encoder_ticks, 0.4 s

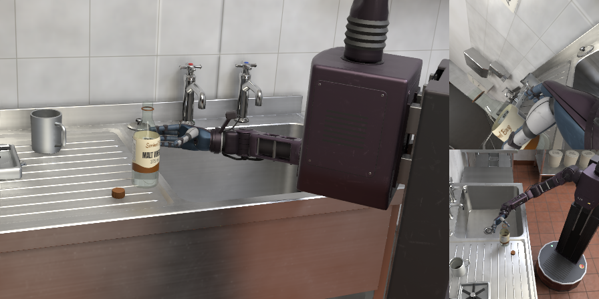R joints 10 41 -1 70 139 -38 -10, 552 -326 1006, 46 89 0, 89 -46 0, 81, tips 13 -10 103, 18 89 104, 3 90 105, -11 90 102, -24 88 86. Torso joints 760. Camera -148 1096 1584, 33 -87 -35, -92 -38 8
2159,2515,2032,2846,3629,1616,1930,81,13,-10,103,18,89,104,3,90,105,-11,90,102,-24,88,86,760

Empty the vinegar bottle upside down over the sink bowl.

2197,2451,1993,2838,3588,1659,1914,81,13,-10,103,18,89,104,3,90,105,-11,90,102,-24,88,86,760
